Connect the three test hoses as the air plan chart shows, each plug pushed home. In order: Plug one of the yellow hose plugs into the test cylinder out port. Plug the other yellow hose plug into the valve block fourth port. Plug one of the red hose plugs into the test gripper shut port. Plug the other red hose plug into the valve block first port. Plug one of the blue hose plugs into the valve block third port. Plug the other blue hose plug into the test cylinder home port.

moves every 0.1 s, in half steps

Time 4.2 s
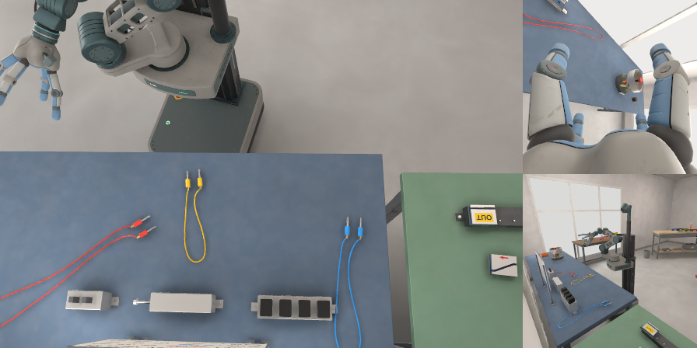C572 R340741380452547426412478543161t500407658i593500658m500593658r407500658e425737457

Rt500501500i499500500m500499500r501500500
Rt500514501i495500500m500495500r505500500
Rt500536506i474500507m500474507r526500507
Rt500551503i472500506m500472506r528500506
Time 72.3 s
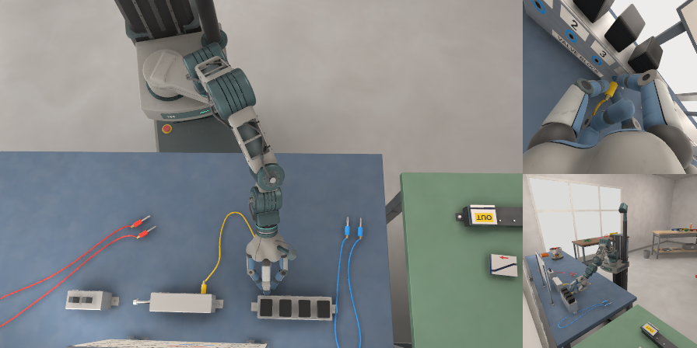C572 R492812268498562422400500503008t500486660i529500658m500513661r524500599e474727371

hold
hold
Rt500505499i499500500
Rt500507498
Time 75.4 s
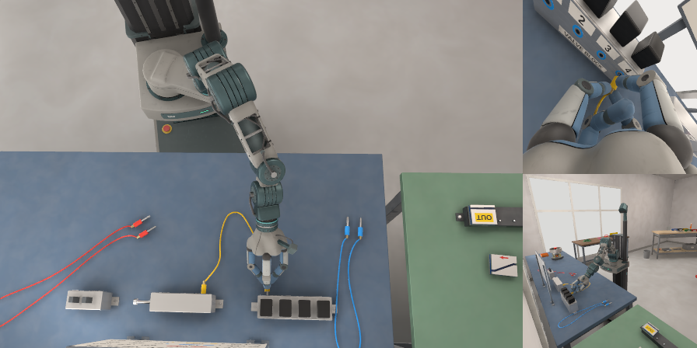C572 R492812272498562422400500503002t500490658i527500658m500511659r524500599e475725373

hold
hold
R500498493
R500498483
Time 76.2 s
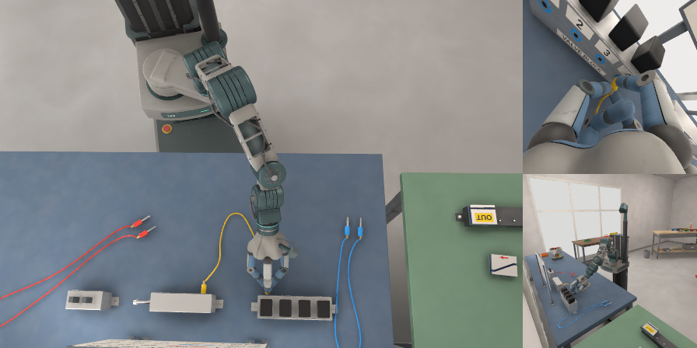C572 R492812268498563422400500502003t500491659i527500658m500512658r524500599e475727371

Rt500509497m500481491
Rt500510494
R494496481
R493496488
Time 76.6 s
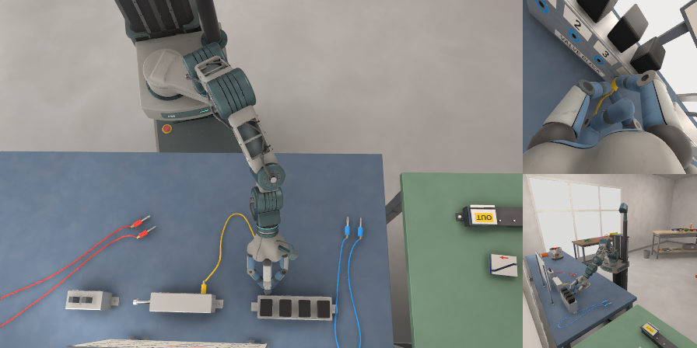C572 R492812268498563423400500502002t500490659i527500658m500511658r524500599e474727370

R495496494
R496496499
R497498501
hold
hold
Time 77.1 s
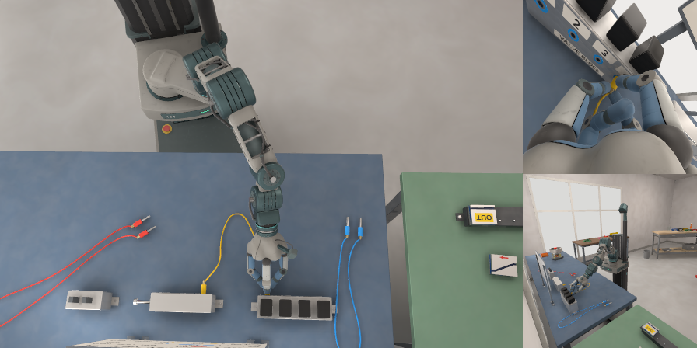C572 R492812268498562422400500503002t500489659i527500658m500510658r524500599e474726371

hold
hold
Rt500484500m500511500
Rt500484497
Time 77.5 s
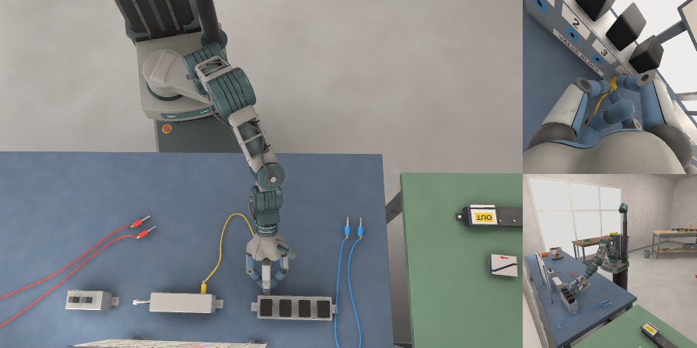C572 R492812268498562422400500503005t500487659i527500658m500511657r524500599e474726371

Rt500484497m500511500
R502500501t500494499m500507500
Rt500503501m500502500
Rt500507501m500499500
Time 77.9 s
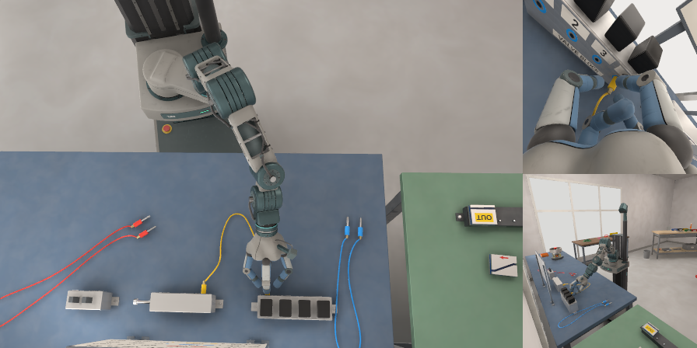C572 R491812268498562422400500503029t500474657i527500658m500522658r524500599e474726371

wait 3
Rt500501500
hold
hold
R498482518500502500500
